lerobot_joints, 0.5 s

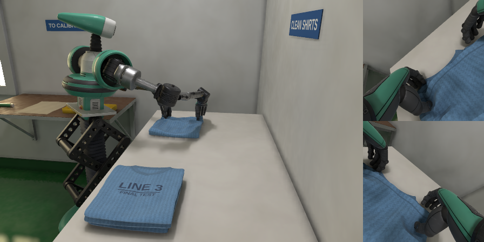R joints 61 48 -64 74 97 -50 -40, 587 -217 31, 0 9 -100, 63 77 7, 47, tips 15 16 124, 21 78 125, 4 78 125, -12 78 122, -27 80 110. L joints 62 7 -82 90 27 -101 114, 451 -71 19, -5 -15 -99, -81 -58 13, 47, tips 15 -16 125, 21 -78 125, 4 -77 125, -12 -78 122, -28 -80 109. Torso joints 265. Base. Camera -531 -1499 589, 58 75 -32, 79 -61 0
{"right_j1.pos": 61.1, "right_j2.pos": 48.0, "right_j3.pos": -64.5, "right_j4.pos": 73.6, "right_j5.pos": 97.1, "right_j6.pos": -49.7, "right_j7.pos": -40.2, "right_grip.pos": 49, "right_thumb_x.pos": 15.5, "right_thumb_y.pos": 16.0, "right_thumb_z.pos": 124.2, "right_index_x.pos": 20.6, "right_index_y.pos": 78.2, "right_index_z.pos": 124.9, "right_middle_x.pos": 3.8, "right_middle_y.pos": 78.1, "right_middle_z.pos": 125.4, "right_ring_x.pos": -12.4, "right_ring_y.pos": 78.0, "right_ring_z.pos": 121.9, "right_little_x.pos": -27.5, "right_little_y.pos": 80.3, "right_little_z.pos": 109.5, "left_j1.pos": 62.1, "left_j2.pos": 7.1, "left_j3.pos": -82.1, "left_j4.pos": 90.2, "left_j5.pos": 27.2, "left_j6.pos": -101.1, "left_j7.pos": 114.0, "left_grip.pos": 48, "left_thumb_x.pos": 14.9, "left_thumb_y.pos": -16.1, "left_thumb_z.pos": 124.5, "left_index_x.pos": 20.7, "left_index_y.pos": -77.7, "left_index_z.pos": 125.2, "left_middle_x.pos": 3.6, "left_middle_y.pos": -77.5, "left_middle_z.pos": 125.3, "left_ring_x.pos": -12.2, "left_ring_y.pos": -78.1, "left_ring_z.pos": 121.8, "left_little_x.pos": -27.7, "left_little_y.pos": -80.2, "left_little_z.pos": 109.2, "t1.pos": 264.6, "forward.pos": 0.0, "left.pos": 0.0, "turn_left.pos": 0.0}

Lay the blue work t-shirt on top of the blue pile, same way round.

{"right_j1.pos": 61.0, "right_j2.pos": 48.5, "right_j3.pos": -64.5, "right_j4.pos": 74.0, "right_j5.pos": 97.0, "right_j6.pos": -50.2, "right_j7.pos": -40.5, "right_grip.pos": 49, "right_thumb_x.pos": 15.5, "right_thumb_y.pos": 15.1, "right_thumb_z.pos": 124.6, "right_index_x.pos": 20.6, "right_index_y.pos": 78.2, "right_index_z.pos": 124.9, "right_middle_x.pos": 3.8, "right_middle_y.pos": 78.1, "right_middle_z.pos": 125.5, "right_ring_x.pos": -12.8, "right_ring_y.pos": 77.3, "right_ring_z.pos": 122.0, "right_little_x.pos": -27.4, "right_little_y.pos": 80.5, "right_little_z.pos": 109.5, "left_j1.pos": 61.9, "left_j2.pos": 7.0, "left_j3.pos": -82.2, "left_j4.pos": 90.0, "left_j5.pos": 27.4, "left_j6.pos": -101.0, "left_j7.pos": 114.0, "left_grip.pos": 50, "left_thumb_x.pos": 15.9, "left_thumb_y.pos": -14.6, "left_thumb_z.pos": 124.7, "left_index_x.pos": 20.7, "left_index_y.pos": -77.6, "left_index_z.pos": 126.2, "left_middle_x.pos": 4.6, "left_middle_y.pos": -78.5, "left_middle_z.pos": 125.3, "left_ring_x.pos": -12.0, "left_ring_y.pos": -78.3, "left_ring_z.pos": 121.6, "left_little_x.pos": -27.3, "left_little_y.pos": -79.7, "left_little_z.pos": 109.3, "t1.pos": 264.5, "forward.pos": 0.0, "left.pos": -0.1, "turn_left.pos": 0.0}
